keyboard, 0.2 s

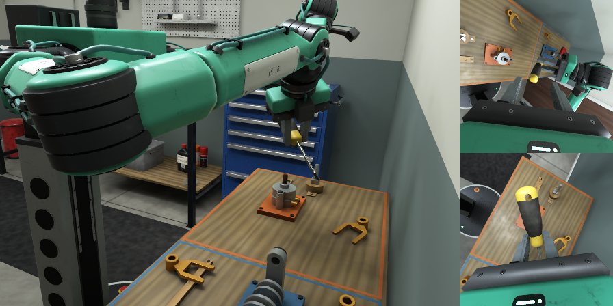R 143 193 692, 12 89 45, 96 -22 18, 26. L 189 72 830, -20 70 -68, -20 -71 -67, 58. Base. Camera 398, 1 32 95, 100 -4 0

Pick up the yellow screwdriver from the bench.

R> d7 r9 w27 i11 e14 j7 x26
